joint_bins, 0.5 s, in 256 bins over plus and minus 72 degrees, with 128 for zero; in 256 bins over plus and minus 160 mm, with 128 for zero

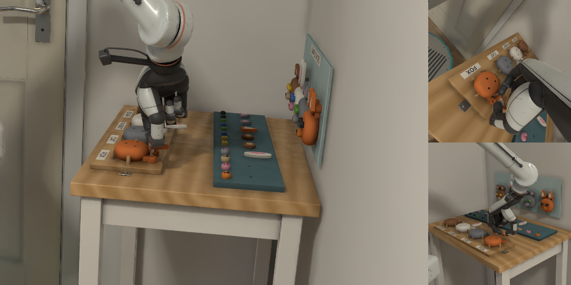R joints 43 23 108 12 79 -164, 466 -233 35, 10 -9 -99, 20 98 -7, 10, tips 24 44 155, 25 87 157, 9 64 92, -15 60 82, -31 59 74. Torso joints 435. Base. Camera 6 -1567 460, 39 88 -28, 92 -38 8

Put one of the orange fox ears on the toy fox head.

129 134 121 121 140 118 0 127 127 129 127 129 129 128 127 131 128 127 131 128 127 130 128 128 128 128
